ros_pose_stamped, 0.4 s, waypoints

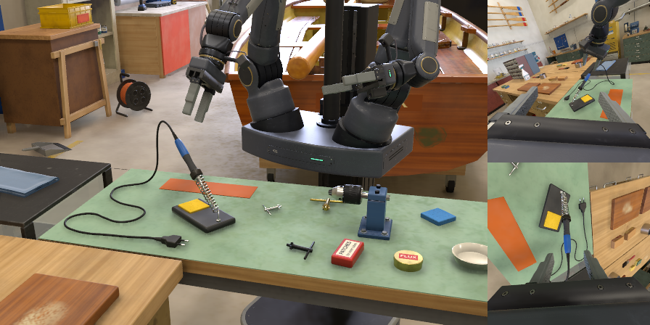R 526 -87 228, 53 -4 -85, 84 15 52, 53. L 336 190 287, 79 -61 -7, -59 -71 -38, 110. Camera 1545 761 596, -77 -53 -35, -56 83 -2
right_pose: {position: {x: 0.5262, y: -0.0868, z: 0.2283}, orientation: {x: 0.630, y: 0.726, z: 0.165, w: 0.221}}
right_gripper: {position: 0.0533}
left_pose: {position: {x: 0.3360, y: 0.1902, z: 0.2874}, orientation: {x: 0.631, y: -0.369, z: 0.676, w: 0.091}}
left_gripper: {position: 0.1100}

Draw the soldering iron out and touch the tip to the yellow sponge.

right_pose: {position: {x: 0.5779, y: -0.0854, z: 0.1391}, orientation: {x: 0.632, y: 0.724, z: 0.169, w: 0.219}}
left_pose: {position: {x: 0.3359, y: 0.1904, z: 0.2875}, orientation: {x: 0.631, y: -0.370, z: 0.676, w: 0.091}}
